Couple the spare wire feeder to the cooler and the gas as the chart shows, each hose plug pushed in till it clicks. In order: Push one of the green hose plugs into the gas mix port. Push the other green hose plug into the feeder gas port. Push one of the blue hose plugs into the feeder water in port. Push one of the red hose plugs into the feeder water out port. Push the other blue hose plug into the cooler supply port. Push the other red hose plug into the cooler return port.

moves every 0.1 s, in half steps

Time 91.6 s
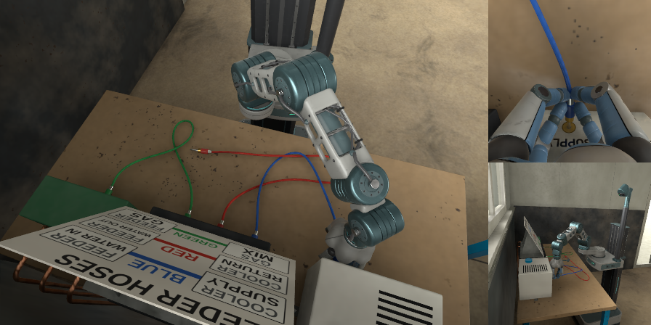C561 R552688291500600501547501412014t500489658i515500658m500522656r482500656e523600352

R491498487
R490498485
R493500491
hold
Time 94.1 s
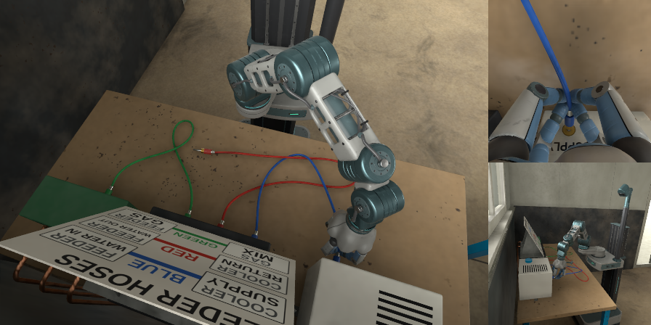C561 R553690293495599488546491412006t500489655i511500654m500513655r487500654e524597358

R483498470t500504498r507500497
R485500471m500493496
hold
Rt500503499i496500498m500494497r506500498
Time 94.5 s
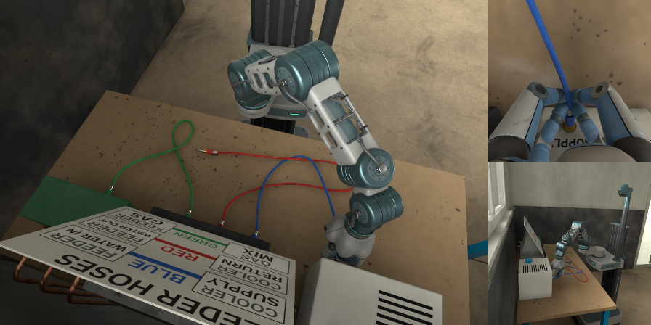C561 R552690291495599488546491412006t500489655i511500654m500513655r487500654e524598357

hold
hold
R493500489t500501499i499500499m500496498r503500498
R498498500t500493501i507500501m500505500r495500501
R503490514t500485502i517500503m500515502r485500503
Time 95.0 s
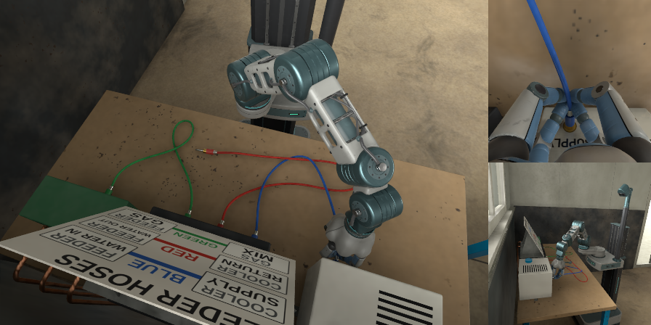C561 R552690291496599487545490411008t500487655i512500654m500514655r486500655e524597358

R509476525t500485501i520500503m500517502r483500503
R506458534500504500500t500483501m500517502r484500502
R494450539502508500500t500487501i508500501m500508501r492500501
R469454548502516500500t500490500r497500500
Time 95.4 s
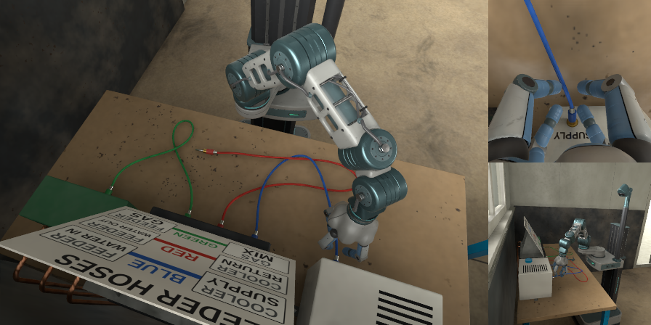C561 R552683297495599487542490410046t500467657i531500657m500532658r469500657e522591364

R446466560504526500500t500499500
R427478570504534498500t500504500m500499500
R416486577504538498500
R406490582506542497500
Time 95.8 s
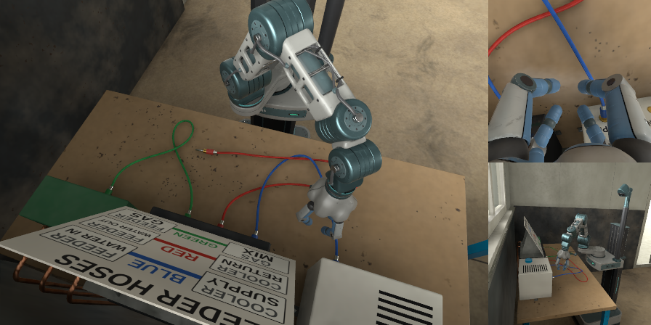C561 R538677311494599489521491403045t500467657i531500657m500532658r468500657e510583376

R400492585506544497500
R398494587506546497500
R397496589506546497500
R397500589506546495500
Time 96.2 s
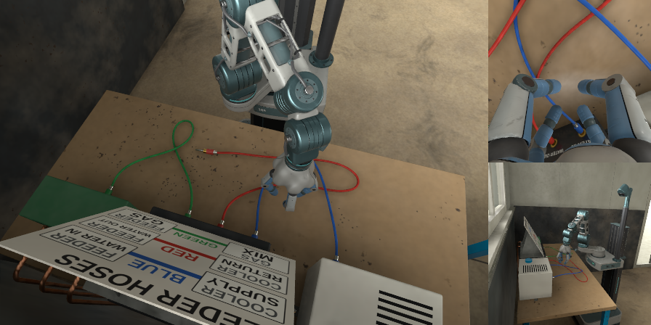C561 R517676330494600494488493401044t500468657i531500657m500531658r468500657e496578392

R398504587506546495500
R398508587504546496500
R398512587504546496500
R399514589504546496500e452498579
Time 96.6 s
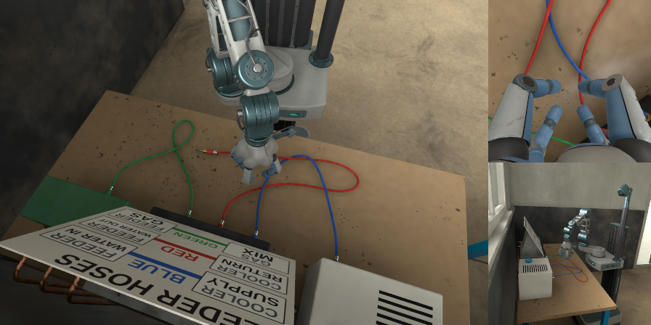C561 R496678348496600497456496410044t500468657i531500657m500531658r468500657e484575410

R400516587504544496500
R404518584504542496500
R411516576502540496500
R424514564502534498500e479502552
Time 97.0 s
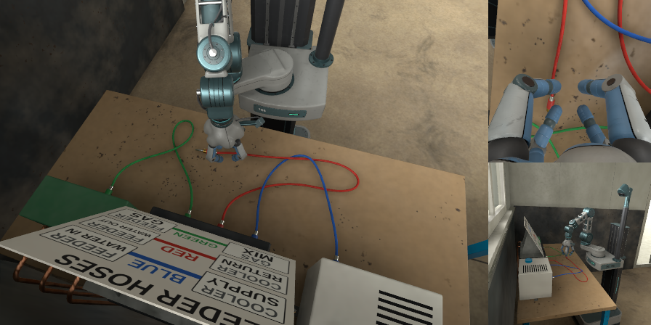C561 R476681365499600499431499428044t500468657i531500657m500531658r468500657e477575425

R439510553502528498500e480502540
R456508539500520500500
R470506523500514500500
R485504512
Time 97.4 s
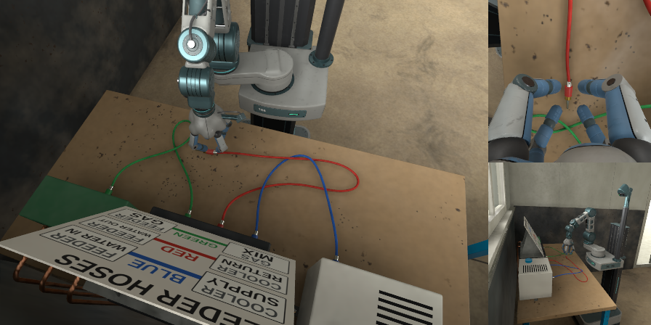C561 R466683374500600500420500440044t500468657i531500657m500531658r468500657e474575432

hold
hold
hold
hold
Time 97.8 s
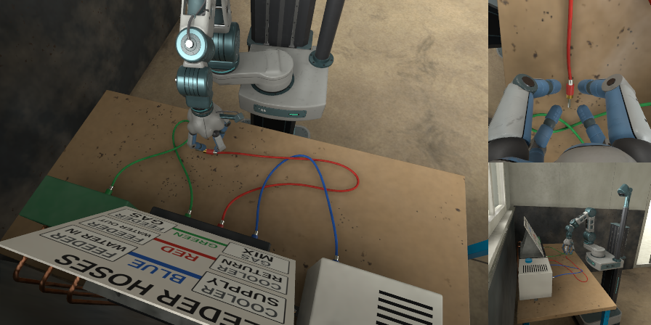C561 R465683375500600500420500441044t500468657i531500657m500531658r468500657e474575432

R502512498500502500500
R506528497500504500500
R510542497500506500500
R510548497500506500500
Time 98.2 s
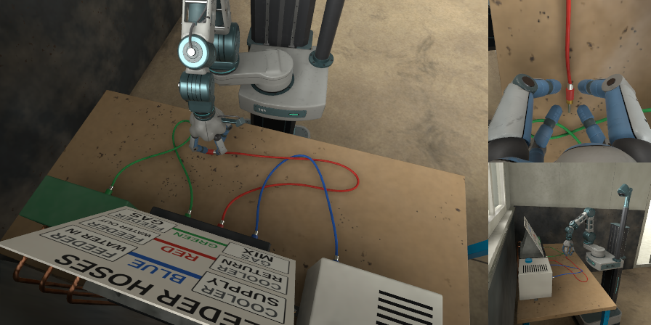C561 R466688374500600500418500443044t500468657i531500657m500531658r468500657e474576428

R506548497e493516467
R504542498e494516477
R502530504e498510480
R502520500
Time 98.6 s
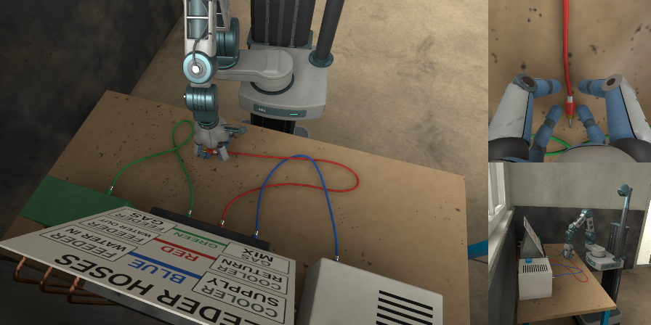C561 R467697374500600501417500444044t500468657i531500657m500531658r468500657e473578421

R500512498
hold
hold
Rt500505500i496500500m500495500r505500500
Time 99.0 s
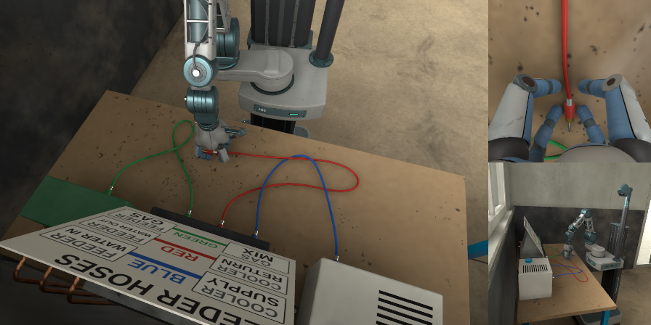C561 R467699374500600500417500444044t500468657i531500657m500531657r468500657e473578420

hold
Rt500505500i496500500m500495500
Rt500505500i495500500m500495500r505500500
Rt500505500m500495500r505500500
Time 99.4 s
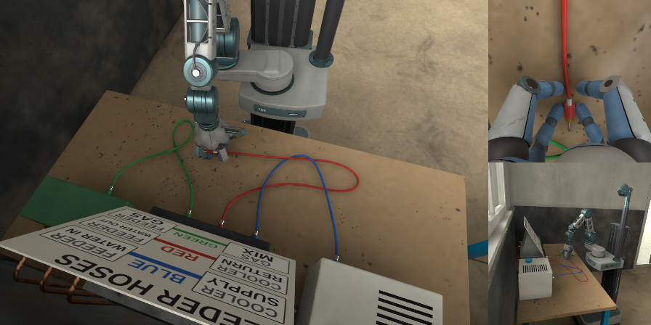C561 R467699374500600500417500444033t500474658i527500657m500526657r473500657e473578420

Rt500505500i496500500m500495500r505500500
Rt500505500i495500500m500499500r501500500
Rt500505500
Rt500505500i495500500m500501499r499500499
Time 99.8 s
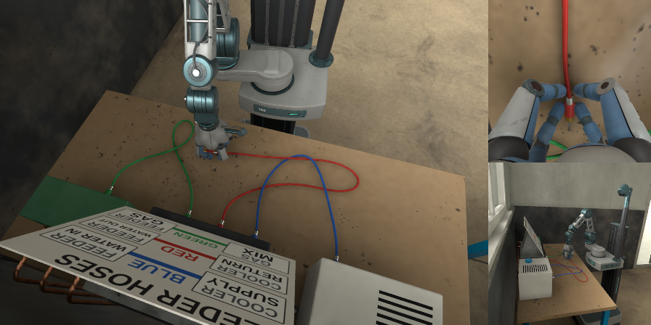C561 R467698374500600500417500444025t500480658i522500657m500524658r475500658e473578420

Rt500505500i495500500
Rt500506500i495500500
Rt500506500i495500500
Rt500506499i495500500
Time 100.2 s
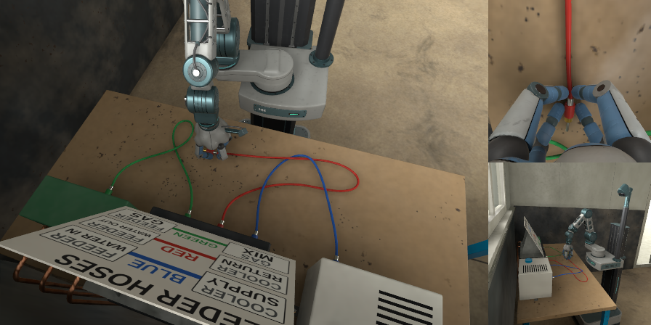C561 R468698374500600500417500444022t500485658i518500658m500525657r475500657e473578420

Rt500503499i494500499r499500500
Ri493500499
Rt500507497i492500496m500495498r505500498
Rt500515492i480500488m500482492r518500492
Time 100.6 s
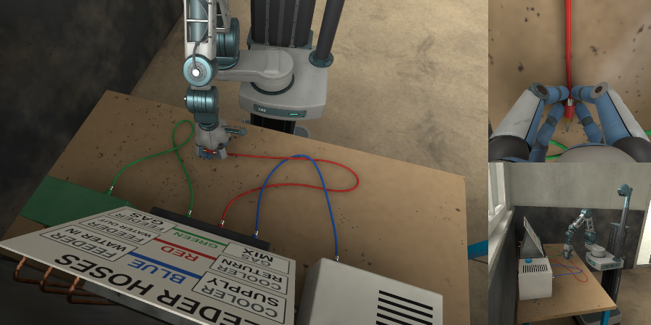C561 R468698374500600500417500444020t500485659i516500659m500525657r475500657e473578420

Rt500523486i469500479m500471484r529500484
Rt500525484i466500476m500469482r530500482
Rm500471482
hold
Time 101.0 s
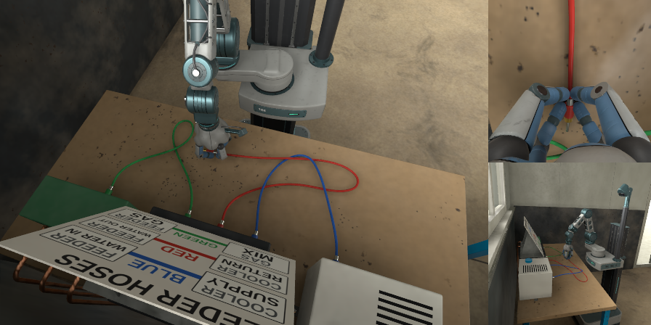C561 R467698374500600500417500444014t500487658i514500657m500520656r480500655e473578420

hold
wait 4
R504488498
R507472493500498500500
R515452488500494500500
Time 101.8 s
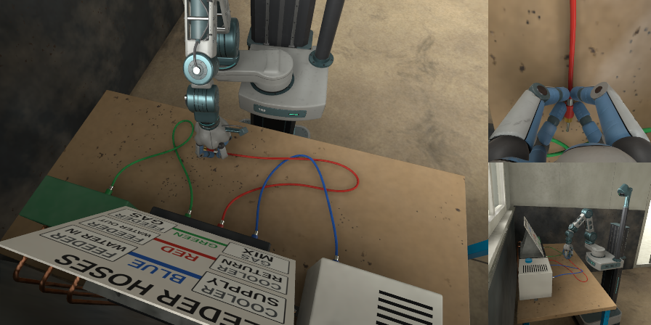C561 R468696373500600500418500443014t500487658i514500657m500520656r480500655e473578422

R522438484500492500500
R541432468500484500500
R563436451500476500500
R586454435500468500500
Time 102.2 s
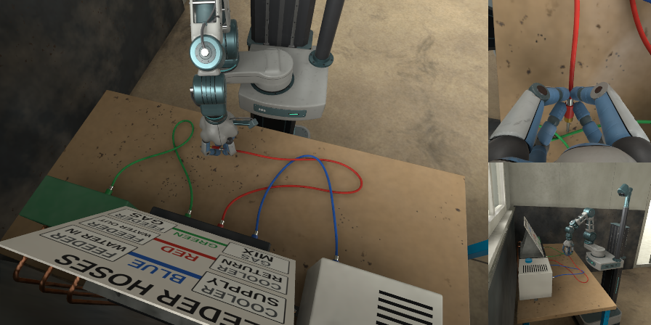C561 R476682367500600500424500434014t500487658i514500657m500520656r480500655e475576426

R599472427502464500500
R607488423502460500500
R608496420500460500500
R608500420500460498500
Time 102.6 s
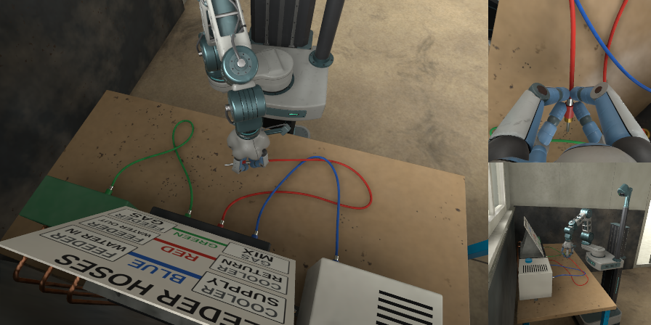C561 R498679351499600501445500416014t500487658i514500657m500520656r480500655e481577411

R606500421500460498500
R606500421498460500500
R606500421498460500500
R607500423498460498500e560534419
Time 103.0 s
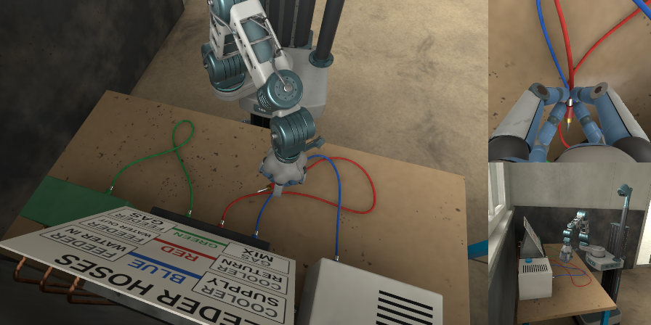C561 R520679335499600501472501404014t500487658i514500657m500520656r480500655e493581392

R607500423498460498500
R605500423498460498500
R606500421498460500500
R606500421498460500500
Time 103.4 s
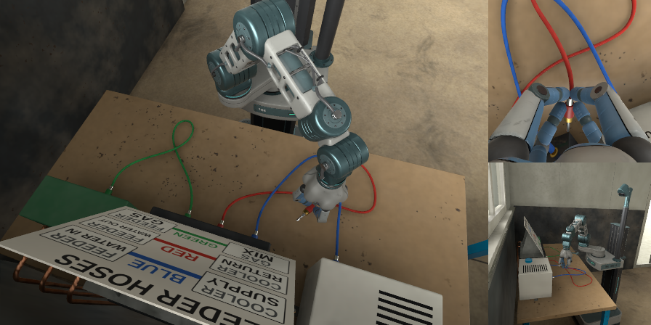C561 R542679318500600501501501400015t500487658i513500657m500520656r480500655e507589375

R607500423498460498500
R605502423498462498500
R603508423498462500500
R597514426498464500500
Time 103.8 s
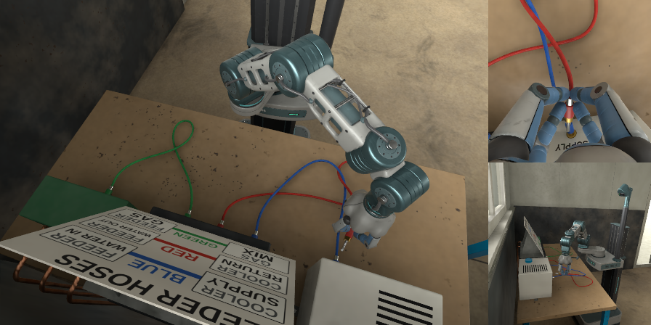C561 R565679302500600501530501404015t500487658i513500657m500520655r480500655e525599360

R585522431498468500500
R566530443498474498500e561564451
R548536457498482498500e546556463
R529532469498488498500
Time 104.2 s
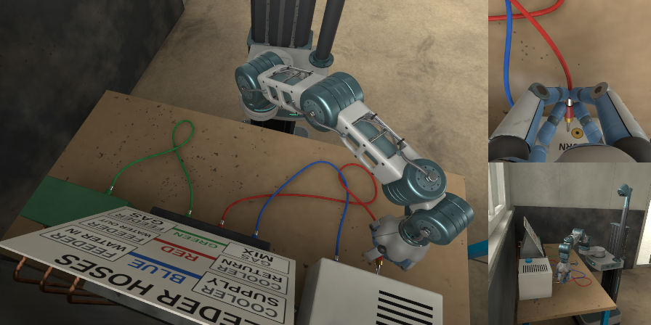C561 R580685290500600501548501412015t500487658i513500657m500520655r480500655e539612349

R518522478498492500500
R509510489
hold
hold
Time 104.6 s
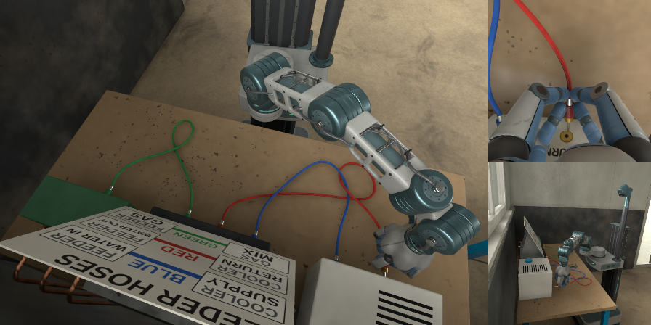C561 R582688287499600500551501414015t500487658i513500657m500520655r480500655e543615346

hold
hold
R500500500
hold
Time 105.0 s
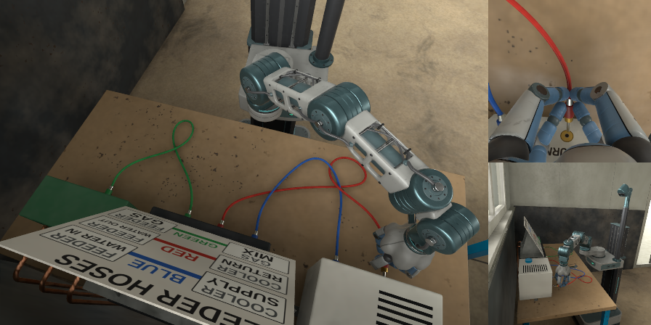C561 R582688287500600500551500414015t500487658i513500657m500520655r480500655e542615347

hold
hold
hold
R500500496500502498500
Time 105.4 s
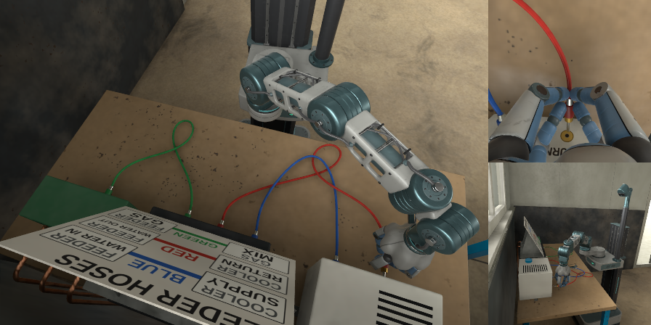C561 R582688287500600500551500414015t500487658i513500657m500520655r480500655e542615347

R497498492500504500500
R497498490500504500500
R499498490
R497500490500502500500
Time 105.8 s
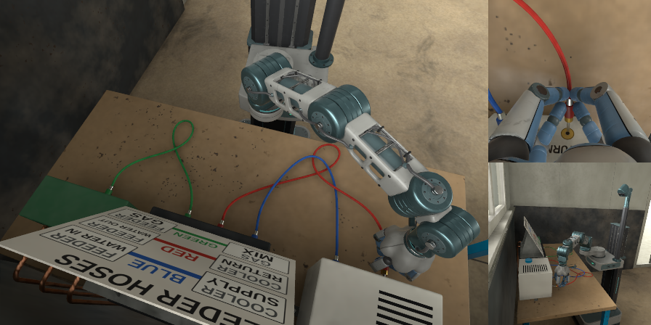C561 R582688286500600500549500413015t500487658i513500657m500520655r480500655e543616345

R497500490
R497500492
R497500492
R497500492
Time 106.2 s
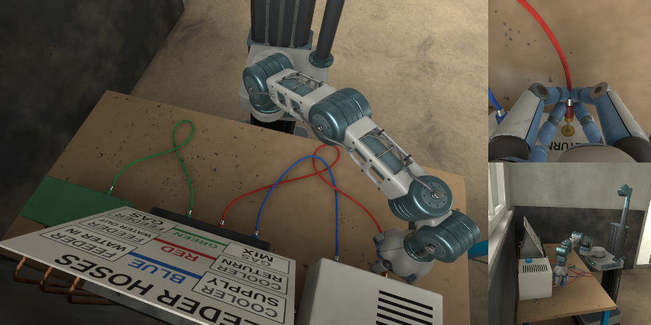C561 R581688284500600500549500413015t500487658i513500657m500520655r480500655e543617344

R497500492500502500500
R497500494500504500500
R497500494500506500500
R497500492
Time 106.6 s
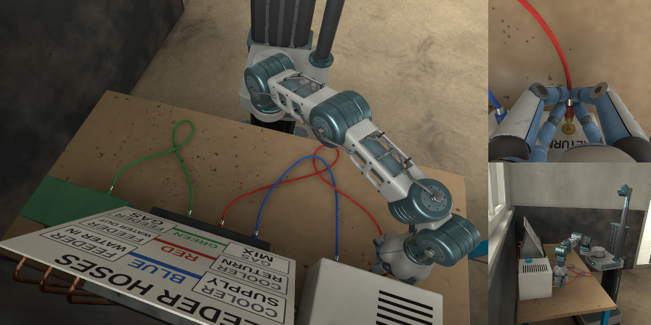C561 R581688282500600500547500412015t500487658i513500657m500520655r480500655e544618343

R495500490500504500500
R493500491
R493500489
R490500485
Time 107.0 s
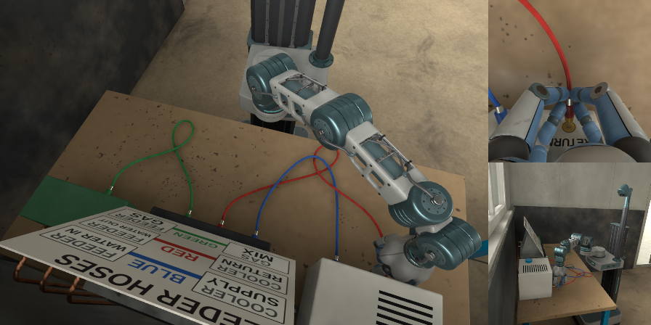C561 R580688281500600501546501411014t500487658i513500657m500520655r480500655e544619342

R490500485
hold
hold
hold
R496500496t500523486i470500479m500473484r526500485
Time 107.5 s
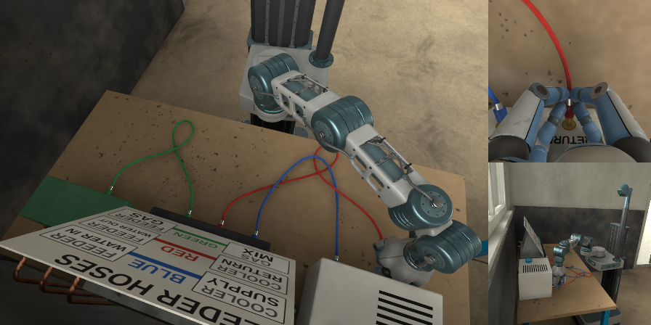C561 R580688280500600501546501411014t500487658i513500657m500520655r480500655e544620342

R498500500t500513491i482500487m500482490r518500491
R498500500t500497497i501500497m500497499r503500499
R500500500t500489500i512500501m500505502r495500502
R500502502t500488500i513500501m500506502r495500502
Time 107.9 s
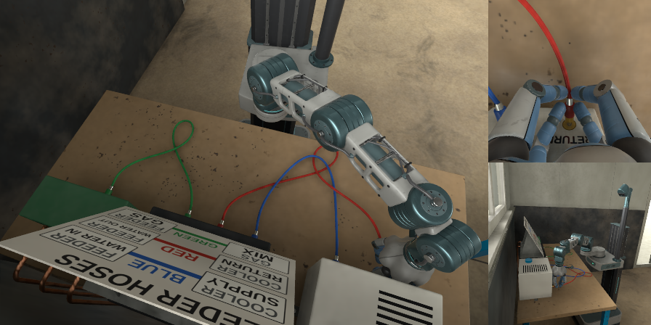C561 R580688280500600500546500411023t500480657i518500656m500522656r477500656e544619342

R502502504t500489501i512500502r495500502
R505504508494502501500t500495501i505500501m500504502r496500502
R505506514490502503500t500504500i496500500m500502501r503500501
R506506521486500505500t500511500i490500500m500501500r501500500e502484534
